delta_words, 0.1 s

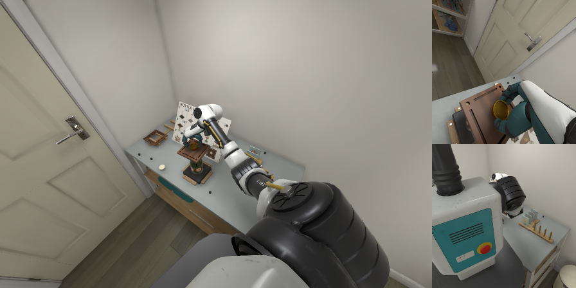R -119 588 555, 0 100 0, -100 0 2, 37, tips 15 21 124, 25 74 125, 5 73 125, -10 41 57, -21 41 52. Base. Head -41 46. Camera 1559, 0 72 69, 100 0 0

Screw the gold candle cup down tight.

R left 1 near 1 cw 22 close 14t502524494i498487498m500487496r500500500l500501499 B500500500
